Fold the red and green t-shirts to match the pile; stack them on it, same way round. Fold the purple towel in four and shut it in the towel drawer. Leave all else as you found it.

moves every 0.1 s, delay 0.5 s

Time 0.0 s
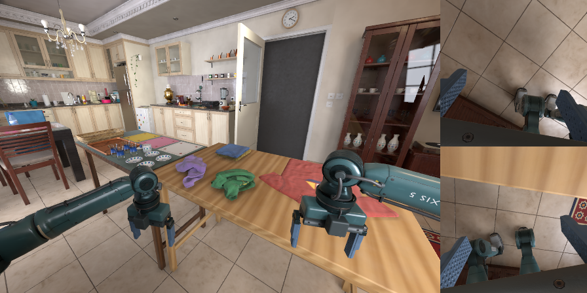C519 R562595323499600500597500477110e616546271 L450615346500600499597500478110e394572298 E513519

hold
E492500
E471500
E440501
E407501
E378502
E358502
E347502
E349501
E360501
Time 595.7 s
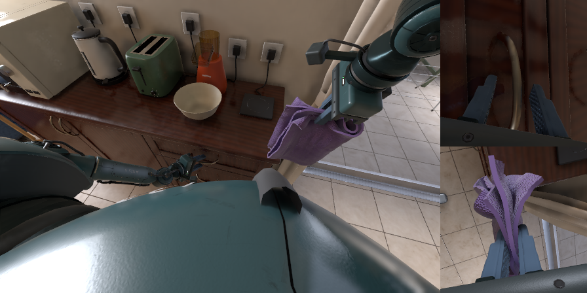C554 R559570316502596527524473593011e622521261 L481666343559553562464585462042e400582294 E515555

hold
hold
hold
L500500500500500500460
L500500500500500500460
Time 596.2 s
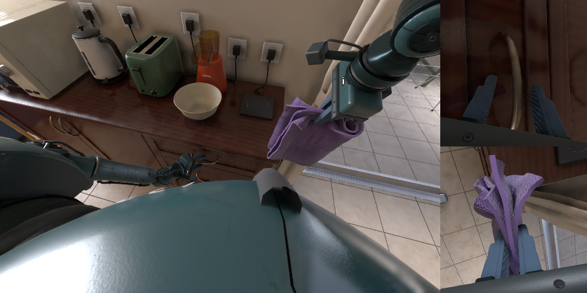C554 R559570316502596527524473593011e622521261 L481666343559553562464585462042e400582294 E515555

L500500500500500500461
hold
hold
hold
hold
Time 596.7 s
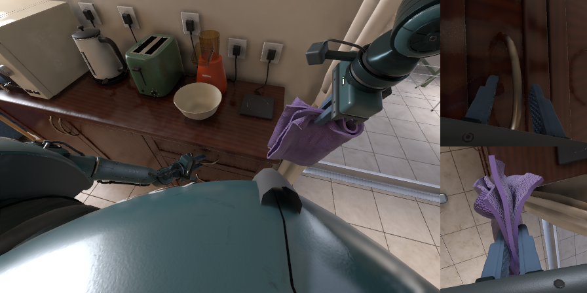C554 R559570316502596527524473593011e622521261 L481666343559553562464585462030e400582294 E515555

hold
hold
hold
hold
hold
hold
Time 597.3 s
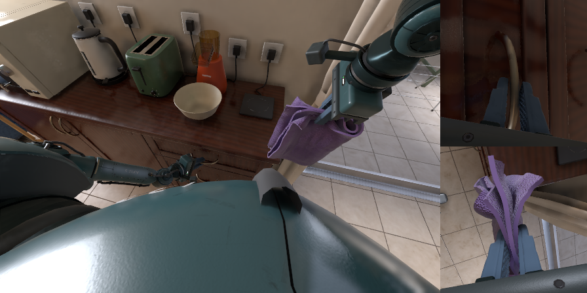C554 R559570316502596527524473593011e622521261 L481667342559553561465585461015e400582293 E515555

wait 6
L500497498
L500497496
L499497494
L498497491
L498497489
L497498487
L497498484
L496498482
L495498479
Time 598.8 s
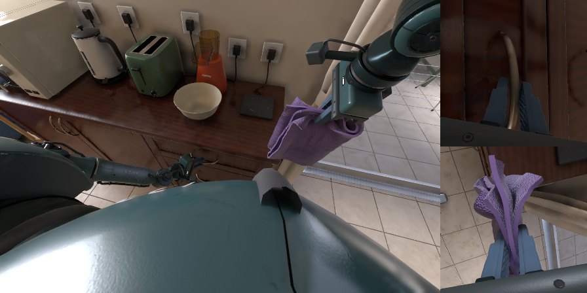C554 R559570316502596527524473593011e622521261 L481667342559552562465585461015e400582292 E515555

L495498477501502501500
L500498498500500500500
hold
hold
hold
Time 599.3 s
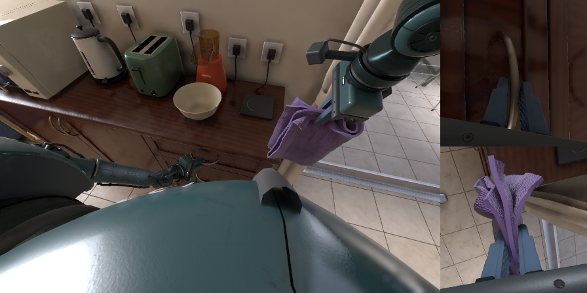C555 R559571316502596527524473593011e621521260 L481667341558551563466586462015e400583291 E515555

hold
hold
hold
hold
hold
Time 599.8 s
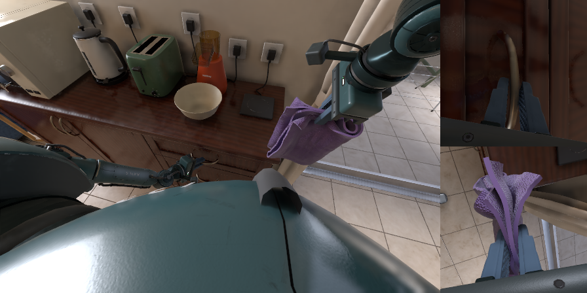C554 R559570316502596527524473593011e622521261 L481667342558551564467586461015e400583292 E515555

hold
E507496
E529482
E562461
E597439
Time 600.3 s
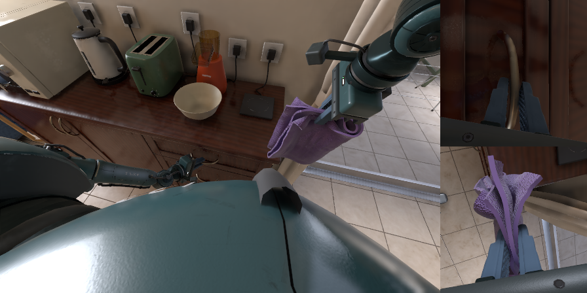C554 R559570316502596527524473593011e622521261 L481667342558551564467586461015e400583292 E515555

E624421
E637413
E636413
E620423
E591442
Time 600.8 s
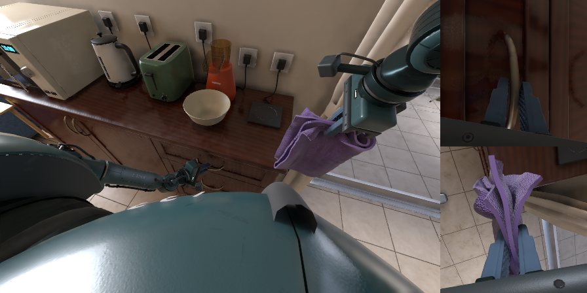C551 R567572310505596527533473591011e624522249 L492668343564551558464586464015e407585301 E521551

E555465
hold
hold
hold
hold
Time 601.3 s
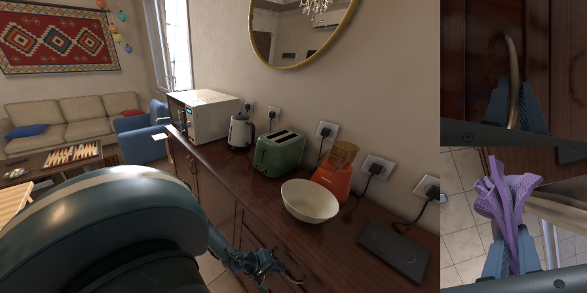C526 R602581248520596518582473550011e609532165 L564677321586551506449586494015e471594341 E559527

hold
hold
hold
hold
hold
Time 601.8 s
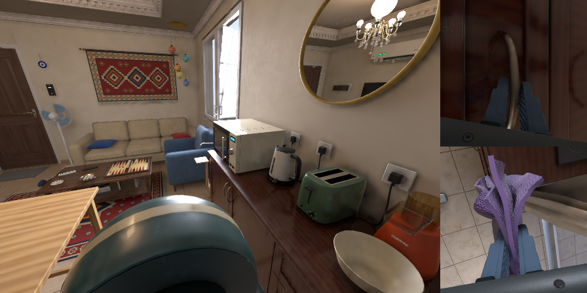C519 R604584228524596514590473534011e595534146 L581680307585551489449586504015e494597345 E570520

hold
hold
hold
E492500
E477500
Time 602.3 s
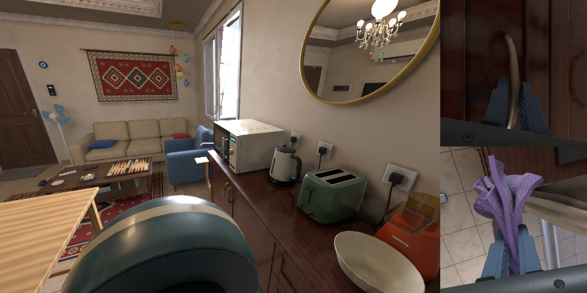C519 R604584228524596514590473534011e595534146 L581680307585551489449586504015e494597345 E570520

E454500
E429500
E404500
E382500
E362500
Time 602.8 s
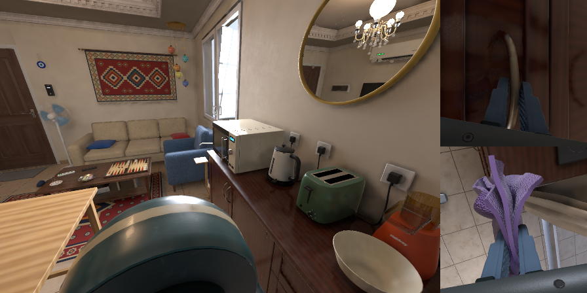C519 R604584231523596515589473536011e597534148 L579680309586551492449586503015e490597344 E568520

E345500
E332500
E322500
E318500
E316500
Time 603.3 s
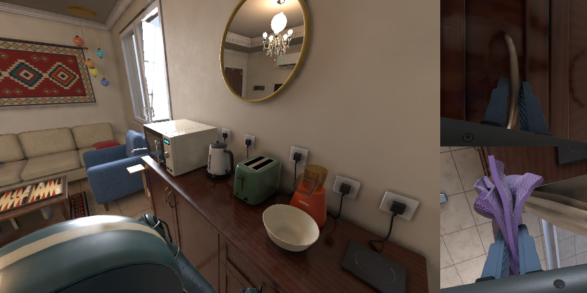C519 R593584274515596523566473570011e621534195 L538680334581551528453586481015e443597329 E544520

E319500
E326500
E338500
E354500
E373500
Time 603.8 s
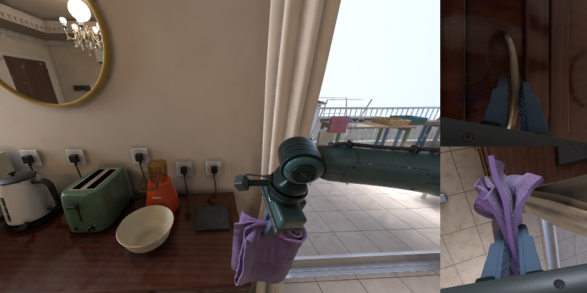C519 R510584330489596525476473593011e592534312 L430680315519551584491586450015e383597232 E486520

E395500
E419500
E445500
hold
hold
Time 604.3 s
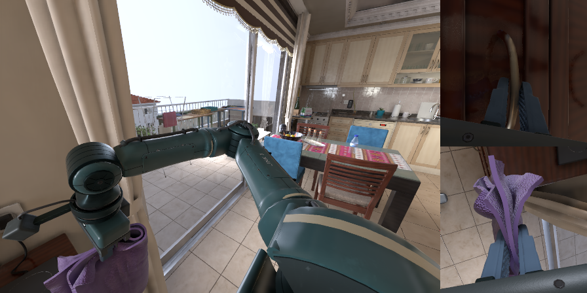C519 R430584302474596508414473543011e497534351 L388680231450551570531586460015e419597142 E437520

hold
hold
hold
hold
hold
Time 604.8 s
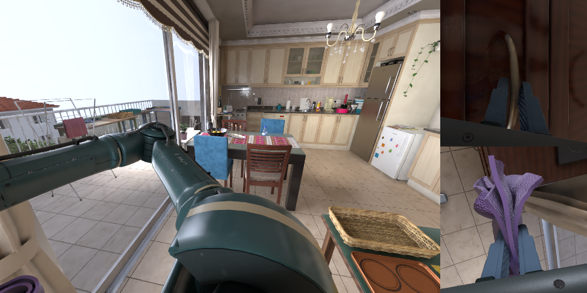C519 R411584278473596500405473517011e461534345 L391680198432551552542586471015e448597122 E421520

L502498500499502501528
hold
hold
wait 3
L501500499
hold
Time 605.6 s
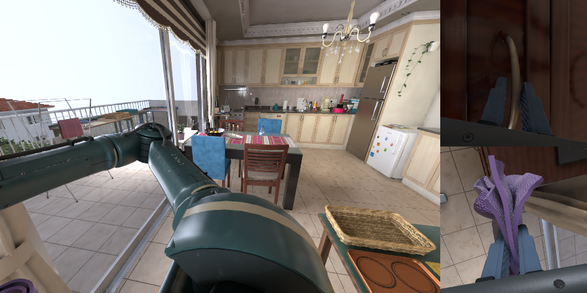C519 R411584277473596500405473516011e460534344 L391679197431550552541586471023e448597121 E420520

L502499498
L505496496
L511492492499500500500
L519487486499502500500
L524482482498503499500
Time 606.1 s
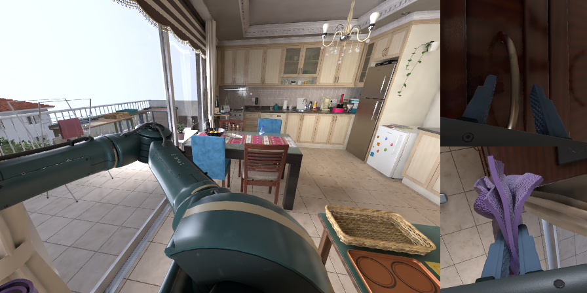C519 R411584277473596500405473516011e460534344 L392679197432551552541586470043e448596121 E420520

L527480480498503499500
L523477483498502499500
L515470490497500498500
L507463497497499497500
L504460501497499495500e501470487
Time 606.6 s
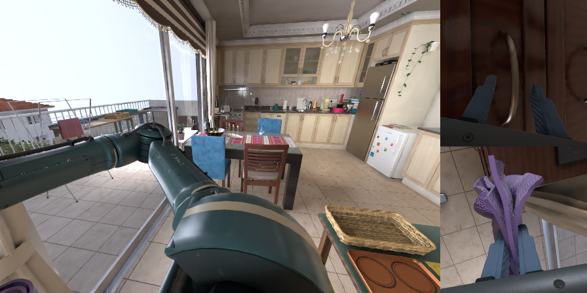C519 R411584277473596500405473516011e460534344 L398675192433552553540586468043e452590113 E420520

L504460501497499495500e500470489
L504460501497498495500
L505460500496498495500
L505461500496498495500
L502462502497498496500
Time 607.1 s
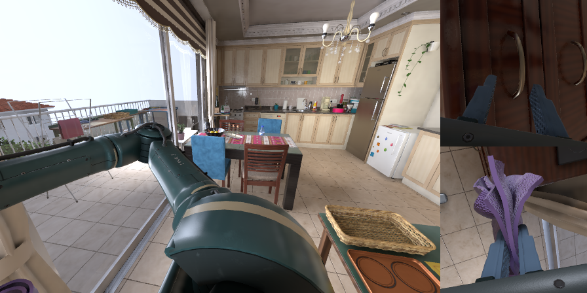C519 R411584277473596500405473516011e460534344 L406660186436557551544582463043e456576104 E420520

L496467506497498495500
L490471509497498495500
L487472510497498495500
L487472510497498495500
L488472510497498494500
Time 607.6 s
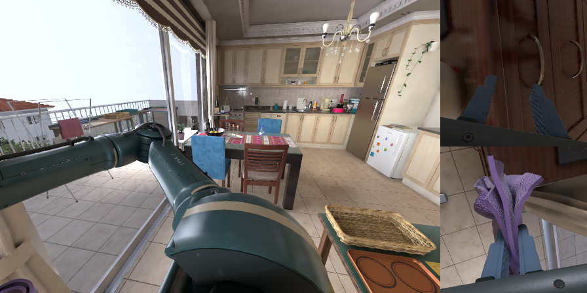C519 R411584277473596500405473516011e460534344 L409638187440566544552575460043e459563099 E420520

L488472510496497494500
L488472510496497494500
L488472509497498495500
L488471509497498495500e479489511
L490476508498498496500e481488512
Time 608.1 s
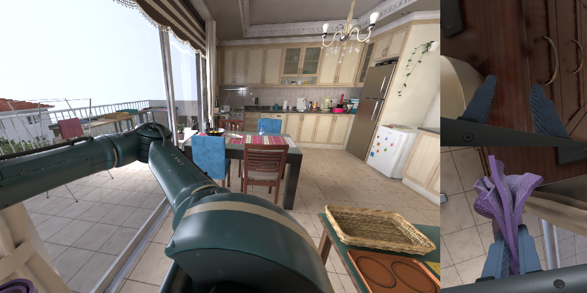C519 R411584277473596500405473516011e460534344 L403623191444574538560568457043e453560102 E420520

L495487505499499497500e489494508
hold
hold
L500500500
hold
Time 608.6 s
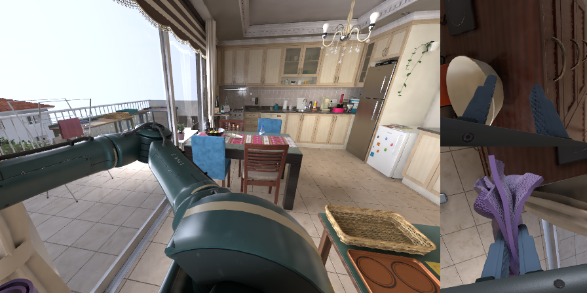C519 R411584277473596500405473516011e460534344 L397609196450580532567559456043e444557106 E420520

hold
L499501500
hold
hold
hold
hold
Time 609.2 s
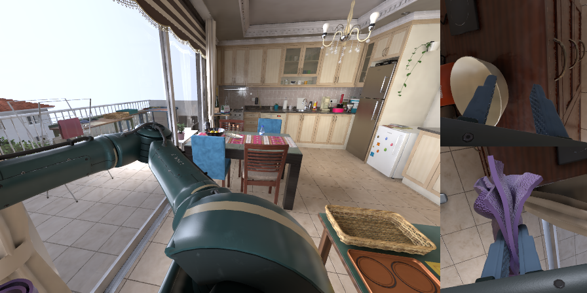C519 R411584277473596500405473516011e460534344 L396606197452582530569557456043e442556108 E420520

E504501
E520503
E547506
E579509
E610513
E635516
E652518
E661519
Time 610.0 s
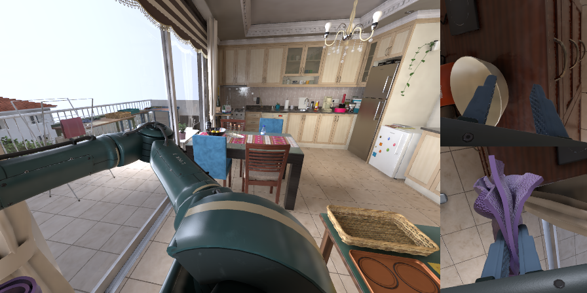C520 R413583281473596501406473519011e465534346 L395606201453582532567557453043e437556110 E422520

E660519
E649517
E630515
E603512
E570508
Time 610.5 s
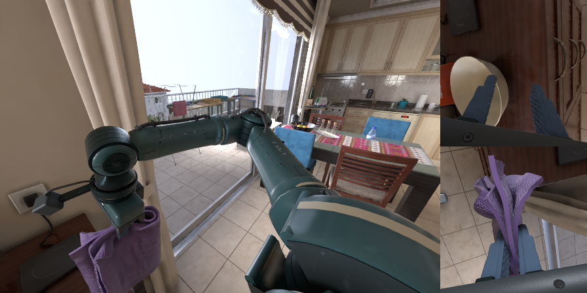C524 R462582323478596517436473571011e542532344 L400604269481582554527557423043e380554171 E459525

hold
hold
hold
hold
hold
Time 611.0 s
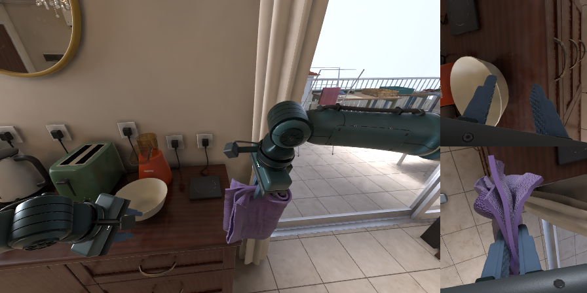C529 R534580325495596527498473596011e609531289 L453602325521582553469557424043e373552264 E500529

hold
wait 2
B501497499
B502494497
B504490496
B505486495
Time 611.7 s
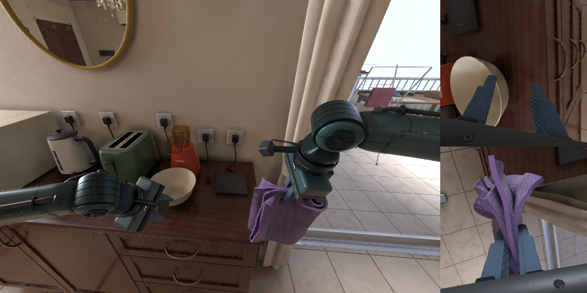C529 R543580322497596527507473596011e614530279 L462602329526582551463557427043e377552276 E505530

B505483495
B506480493
B507477492
B508474491
B509471490
B510468489
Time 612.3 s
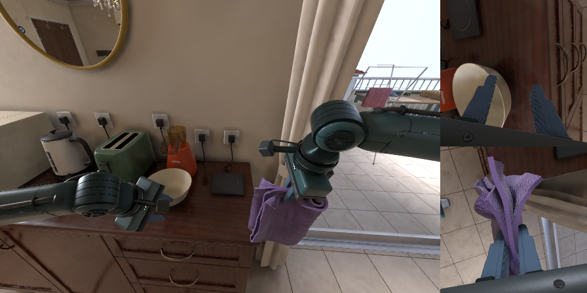C529 R543580322497596527507473596011e616530278 L462602329526582551463557427043e379552276 E505530

B510466489
B510465488
B511464487
B512462487
B512461487
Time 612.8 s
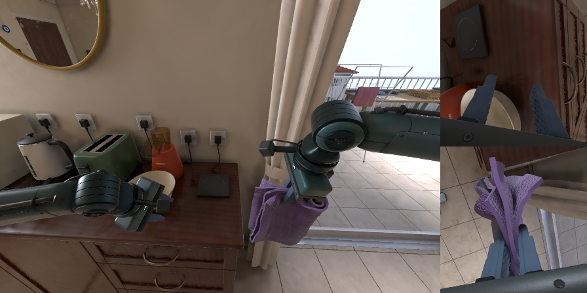C529 R543580322497596527507473596011e617530279 L462602329526582551463557427043e380552277 E505530

B512460486
B512460486
B512459486
B512460486
B512461486
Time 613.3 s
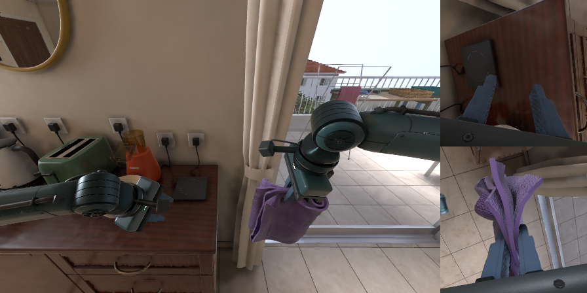C529 R543580322497596527507473596011e617530278 L462602329526582551463557427043e380552277 E505530

R500499500500501500500 L500500500 B512461487
B511463487
R500500500 B510464488
B510467488
B510468489
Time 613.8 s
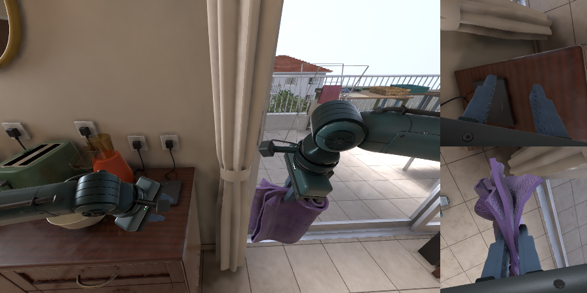C529 R543580322497596527506473596011e616530278 L462602329526582551463557427043e379552277 E505530

B509471490
B508473491
B507476492
B506480493
B506483494
